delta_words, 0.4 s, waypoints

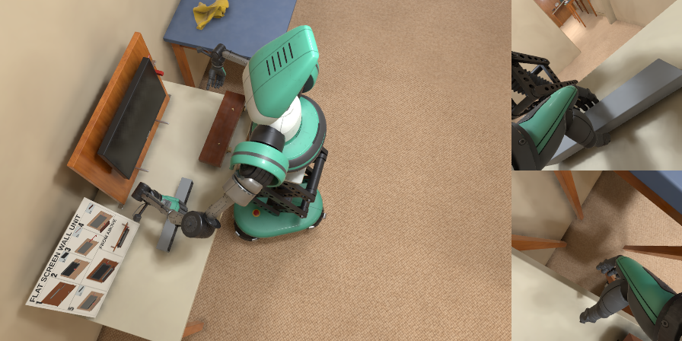R -265 1580 1090, -33 66 -67, 15 74 65, 94, tips 15 -7 124, 21 102 125, 4 101 125, -13 102 121, -28 100 105. L -392 1543 384, -1 100 -1, -95 0 30, 64, tips 16 -7 125, 21 -87 126, 3 -86 126, -13 -86 122, -28 -86 109. Base. Camera 2302, -2 93 36, 100 2 0

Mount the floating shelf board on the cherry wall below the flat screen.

R right 0 open 1t500500500m500500500r500500500l500501500 L open 30t500515500i500486499m500484499r500483500l500485496 B500500500
